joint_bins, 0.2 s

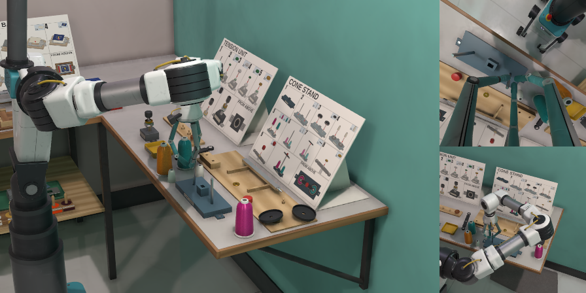R joints 117 40 -115 110 -79 75 150, 468 -105 95, 1 0 -100, -8 100 0, 10, tips 0 -13 198, 7 6 198, -8 8 198. Torso joints 269. Base. Camera -185 -1948 1037, 34 84 -41, 93 -38 0

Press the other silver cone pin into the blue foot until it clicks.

132 129 132 128 133 134 127 27 128 129 128 128 128 128 127 126 128 128 128 128 128
